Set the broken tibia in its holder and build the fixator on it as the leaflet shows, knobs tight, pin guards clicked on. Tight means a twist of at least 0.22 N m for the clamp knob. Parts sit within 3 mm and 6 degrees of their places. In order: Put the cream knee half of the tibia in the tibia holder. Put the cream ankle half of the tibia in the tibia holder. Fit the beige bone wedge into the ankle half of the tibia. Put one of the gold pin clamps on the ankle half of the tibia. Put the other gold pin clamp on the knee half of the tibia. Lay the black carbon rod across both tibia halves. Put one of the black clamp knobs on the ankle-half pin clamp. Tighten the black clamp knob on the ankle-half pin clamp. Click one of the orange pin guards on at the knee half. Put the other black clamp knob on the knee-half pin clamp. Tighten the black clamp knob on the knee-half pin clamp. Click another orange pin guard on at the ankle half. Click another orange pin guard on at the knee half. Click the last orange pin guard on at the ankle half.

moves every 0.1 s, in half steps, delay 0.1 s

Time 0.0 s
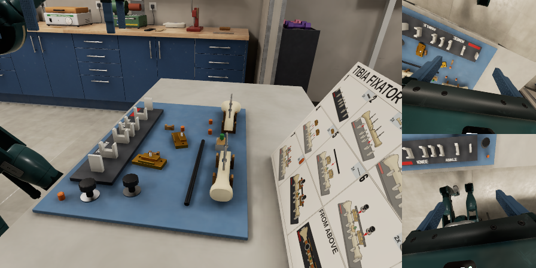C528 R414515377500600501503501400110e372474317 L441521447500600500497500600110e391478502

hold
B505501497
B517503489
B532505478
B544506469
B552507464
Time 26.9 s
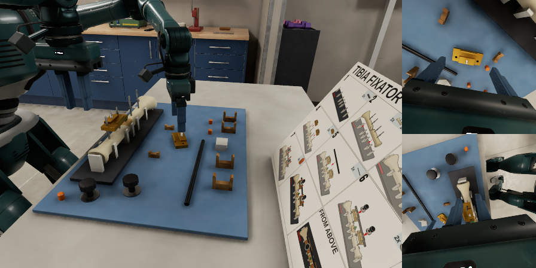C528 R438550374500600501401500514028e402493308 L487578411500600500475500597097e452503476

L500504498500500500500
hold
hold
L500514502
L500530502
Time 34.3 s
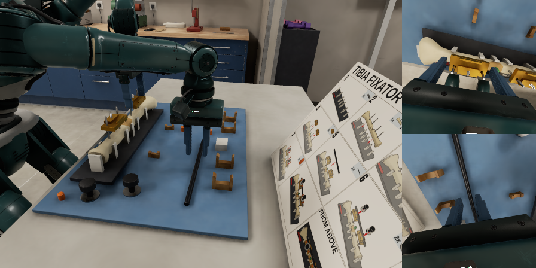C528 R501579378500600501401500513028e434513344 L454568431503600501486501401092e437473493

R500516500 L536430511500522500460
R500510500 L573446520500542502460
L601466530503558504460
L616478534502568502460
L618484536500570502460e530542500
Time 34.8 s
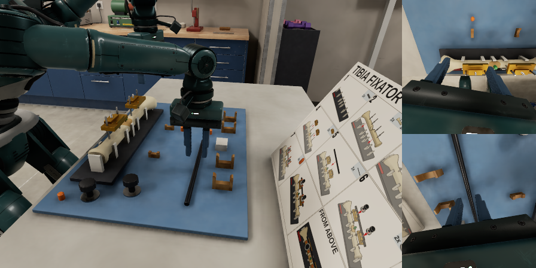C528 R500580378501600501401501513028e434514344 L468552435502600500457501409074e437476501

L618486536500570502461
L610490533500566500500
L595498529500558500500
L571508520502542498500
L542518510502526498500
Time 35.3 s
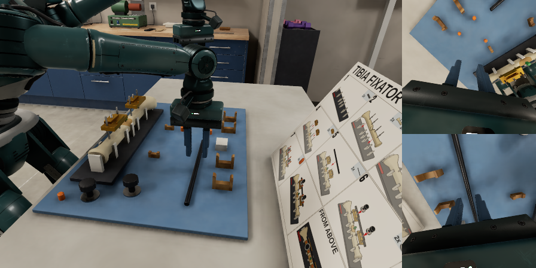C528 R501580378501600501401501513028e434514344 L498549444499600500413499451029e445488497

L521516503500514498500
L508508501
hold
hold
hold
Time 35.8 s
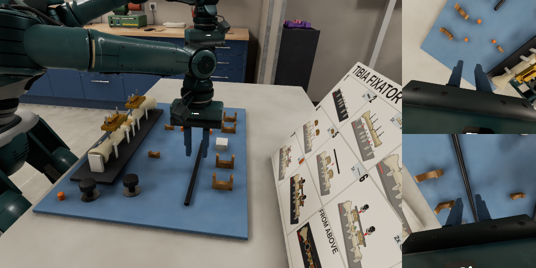C528 R500580378501600501401501513028e434514344 L504552446500600500407500463026e447492495

R500512500
R500524500
R500534500
R500536500
R500532500
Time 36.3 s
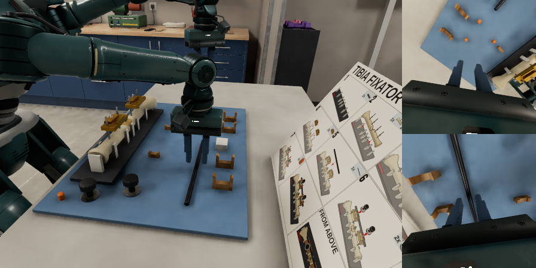C528 R501586378501600501401500514028e435517344 L504552446500600500407500463026e447492495

R500522500
hold
R500502500
R500500500502500500472
hold
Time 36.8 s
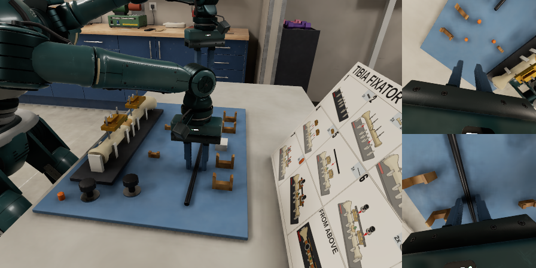C528 R501590378501600501401500514028e435519345 L504552446500600500407500462026e447492495

hold
hold
hold
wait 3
R495486505
R485470510
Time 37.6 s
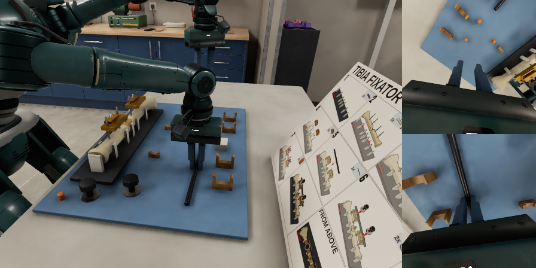C528 R501590378501600502401500514010e435519344 L504552446500600500407500463026e447492495

R465454525
R445448538
R427444553
R414444562e484446484
R408444565
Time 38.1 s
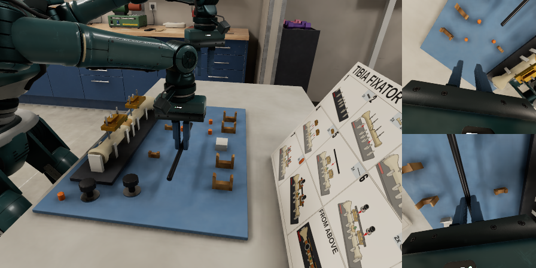C528 R489578387501600502401501513010e432510338 L504552446500600500407500463026e447492495

R406444566
R408444565
R410448565500502502500
R419456558
R430466550e495466519
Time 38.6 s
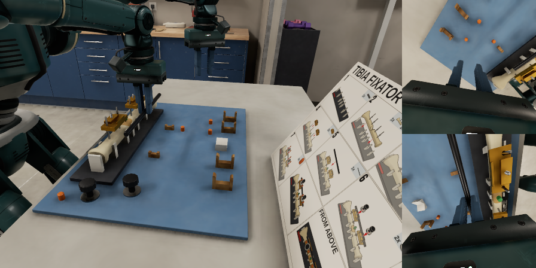C528 R464563404501600501401501514010e428497338 L504552446500600500407500463026e447492495

R450484535
R471498522
R487502510
hold
R500500500
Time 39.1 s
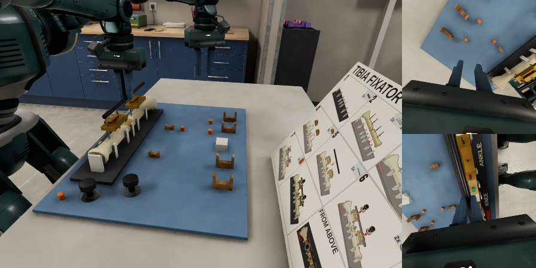C528 R452559413500600501401500514010e428492342 L504552446500600500407500463026e447492495

hold
R500502500
R500512500
R500524500
R500530502
R500528502
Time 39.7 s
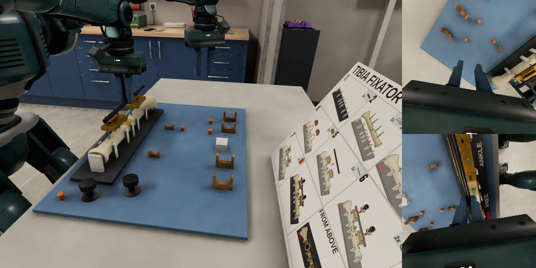C528 R452563413500600501401500514010e428493342 L504552446500600500407500463026e447492495

R500522500
R500514500
R500506500
hold
hold
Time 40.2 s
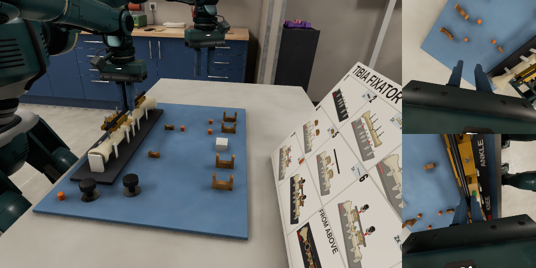C528 R452567413500600501401500514010e429496343 L504552446500600500407500462026e447492495

R500502500500500500512
hold
hold
hold
R500490500 L494498499498502500500
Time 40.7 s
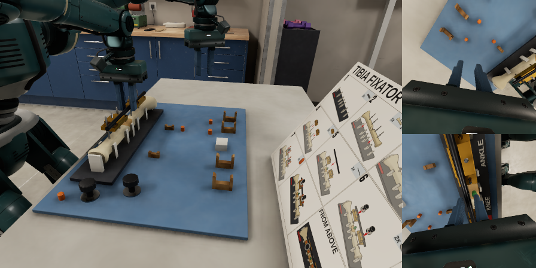C528 R452567413500600501401500514022e429496343 L504552446500600500407500462026e447492495

R500474500 L482492500494506501500
R499454492500496500500 L460492502486512502500
R497438480500490500500 L438500503476520501500
R495448452500476500526 L416510504468526500500e464510602
R492480414500458500500 L397516502462532499500e453524614
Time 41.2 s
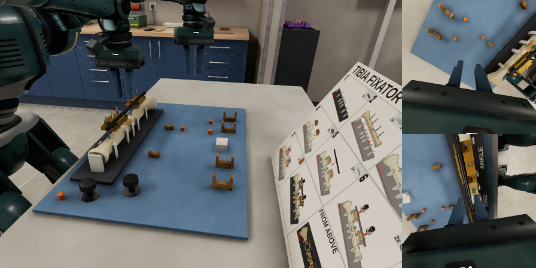C528 R452556410501600502400500508022e427492340 L494551446499599486404495474026e444492506

R488506387500446500500 L389520501457534498500e445538615
R485520379498442500500 L387520501455534496500e436548610
R485524379498440500500 L396522504459532494500
R487526379498440500500e430536415 L414522504467526493500
R487528381498442500500e425534424 L437522501475518495500
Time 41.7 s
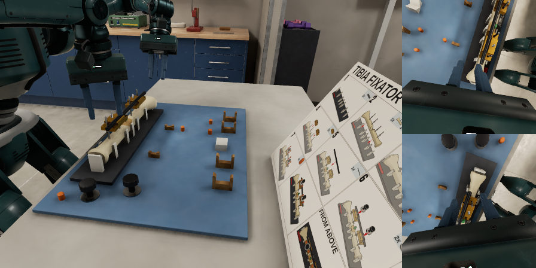C528 R448559379501600502410501457048e413499315 L465557447494587452400496506026e429502535

R486532387498444500500e426538435 L462520501484510498500
R489544405498452500500e437538450 L480516501492506499500
R492554428498464500500
R496554454498476500500
R499544478
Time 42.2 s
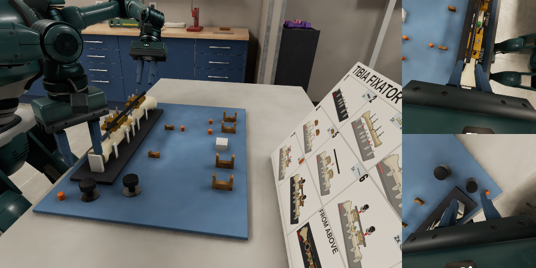C528 R445570353501600501436501423048e394509299 L457560447492582443401500514026e423508542

R499528494500496500500
hold
hold
hold
hold
R502512500 L499510494
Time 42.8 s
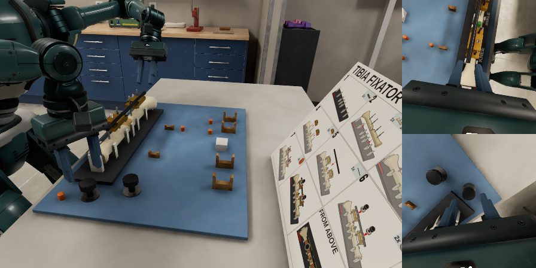C528 R445575352501600501439501421048e393512298 L457560447492582443401499514026e423508542

R502526500 L500520486
R500536500 L500526482
R500538500 L499530480
R500532500 L498524482
R500524500 L498518488
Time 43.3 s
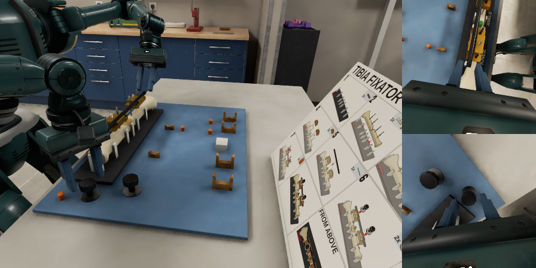C528 R445582352500600501439501421048e394514298 L457566444492582443401499514026e426509540

L499508494
hold
R500500500 L500500500
R500500500500502500470 L500500500500500498474
hold
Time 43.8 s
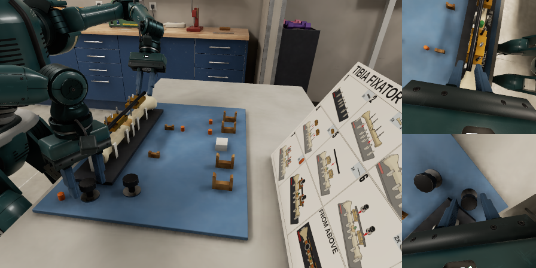C528 R445585352501600501438501421048e394515298 L457568442492582443401500514026e427510539

L500500500
hold
hold
hold
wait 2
R500482502500498500500
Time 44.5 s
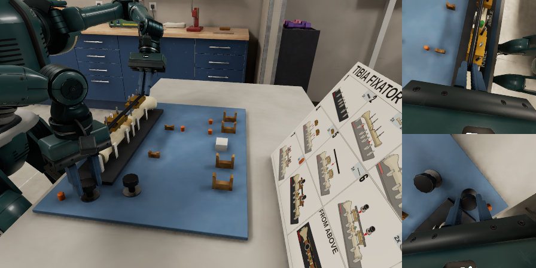C528 R445585352501600501438501422030e394515298 L457568442492582443401500514010e427510539

R501460506500494500500
R501436520500486500500e505470505
R501420538500472502500e521458517
R501414563500454502500
R501418583500440500500
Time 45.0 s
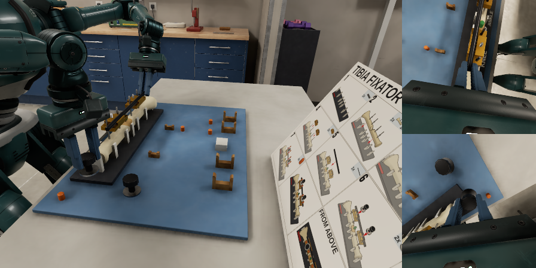C528 R445570358500600501452501412030e396509300 L457568442492582443401500514010e427510539

R501426595500430500500
R502430599500428500500
R502436599500428500500
R501446595502430500500e552464568
R501476581502440500500
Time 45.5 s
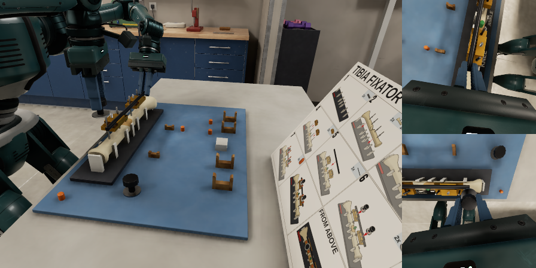C528 R446550384500600501517501401030e412499314 L457568442492582443401500514010e427510539

R501508564502454500500
R501528536502472500500
R502532514
R500522502500498500500
hold
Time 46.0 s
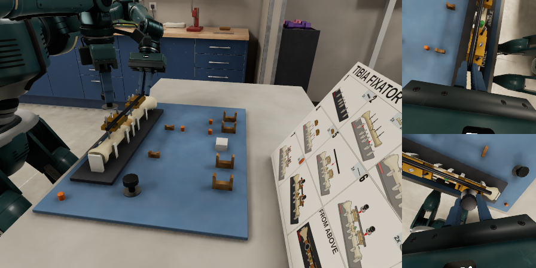C528 R446554396500600501545502411030e421499324 L457568442492582443401500514010e427510539

hold
hold
R504506499501500506500
R506512499502500512500
R504516499500500512500
R502516500
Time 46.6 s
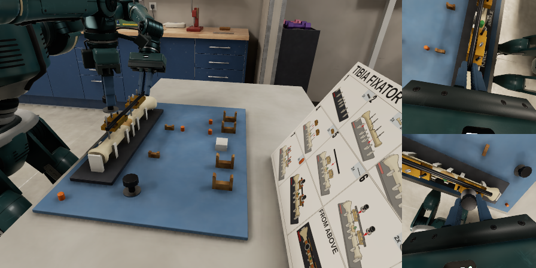C528 R447555396495600502545504411030e422501325 L457568442492582443401500514010e427510539

R498512500500500498500
R496506501501500492500
R496502501499500490500
R496502501499500490500
hold
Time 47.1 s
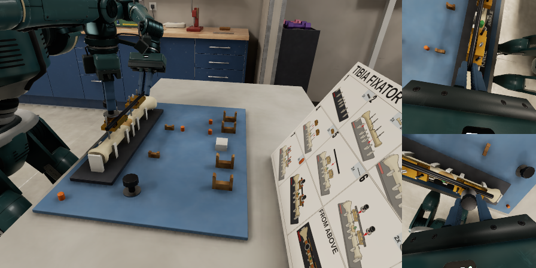C528 R446558396497600501545502411030e422501325 L457568442492582443401500514010e427510539

hold
hold
R500502500500522500500
R500502500500548500500
R500502500500576500500e497484505
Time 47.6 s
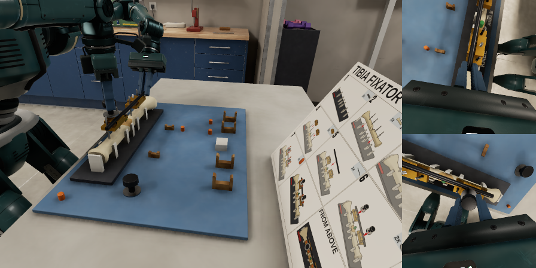C528 R446558396500600501539501408030e422501324 L457568442492582443401500514010e427510539

R500502500500596500500
R500502500500604500500e494480503
R500502498500604502500
R500502500500604502500e495478505
R500502500498606500500
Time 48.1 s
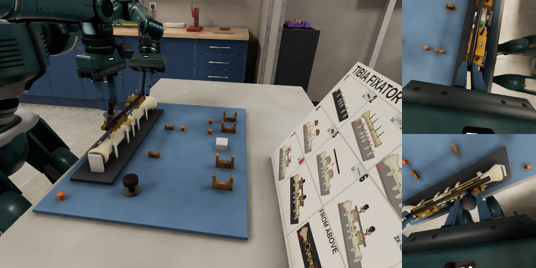C528 R446558396500600501455501410030e420496325 L457568442492582443401500514010e427510539

R500502500498606500500
R500502498500606500500e493480505
R500502498500606500500
R500502498500604500500
R500502500500604502500e491474509
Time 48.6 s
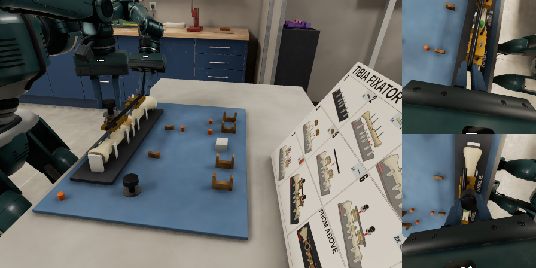C528 R446558396500600501401500490030e419490327 L457568442492582443401500514010e427510539

R500502500500606502500
R500502500500606500500
R500502500500606500500
R500502500500606500500e490472514
R500502500500604500500
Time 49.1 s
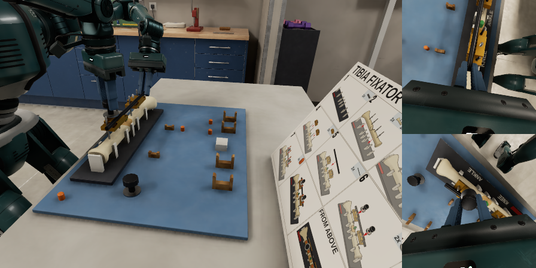C528 R446558396500600501438499578030e416484329 L457568442492582443401500514010e427510539

R500502500500604500500
R500502500500606500500e488470518
R500502500500606502500
R500502500500606500500
R500502498500606500500e483466525
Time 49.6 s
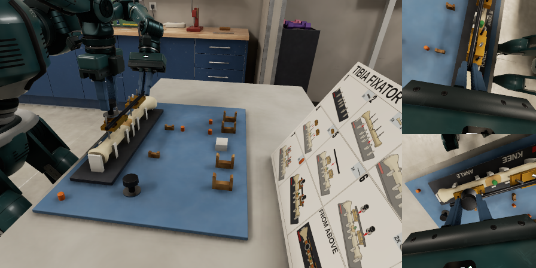C528 R446558396500600500532500595030e413476334 L457568442492582443401500514010e427510539

R500502498500604500500
R500502498500604500500
R500502500500602500500
R500502500500584500500
R500502500500556500510
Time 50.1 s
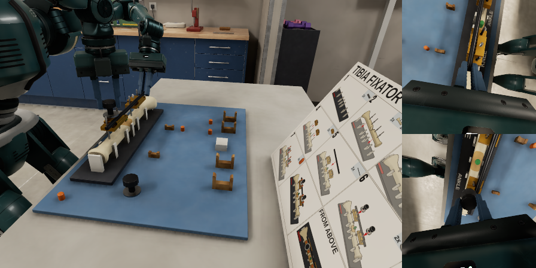C528 R446558396500600501597500525030e409467341 L457568442492582443401500514010e427510539

R500502498500510500509
R500502498500464500500
R502500500502428500500
R500500502500406500500
R500500502500396500500
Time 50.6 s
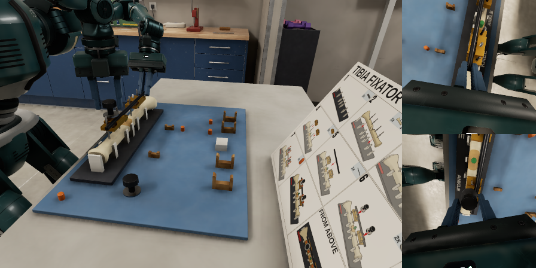C528 R446559395500600501592500538039e410470339 L457568442492582443401500514010e427510539

R500500502500396500500
R502500500502396500500e511528478
R502500500502396500500
R500500500500396498500
R500500500500396498500
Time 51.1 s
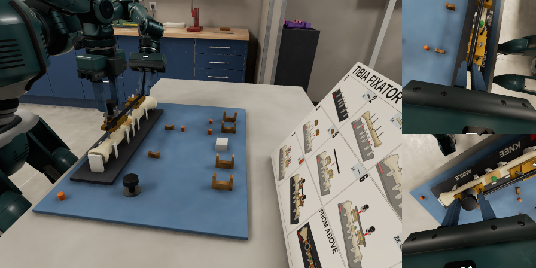C528 R446559396499600501528499596039e413476334 L457568442492582443401500514010e427510539

R498500500500396500500
R500500500500396500500e510526486
R500500500500396500500
R500500500500396500500
R500502500502396500500e509524489
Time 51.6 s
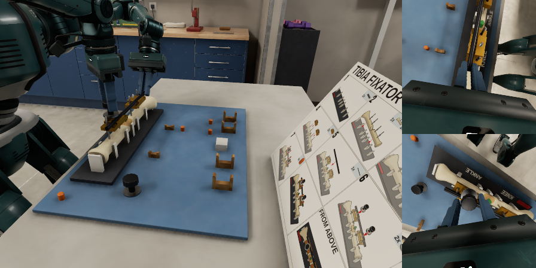C528 R446558395500600500435500576039e416484329 L457568442492582443401500514010e427510539

R500502500500396500500
R500500500500396500500
R500500500500396500500
R500500500500396500500e505518495
R500500502500396500500
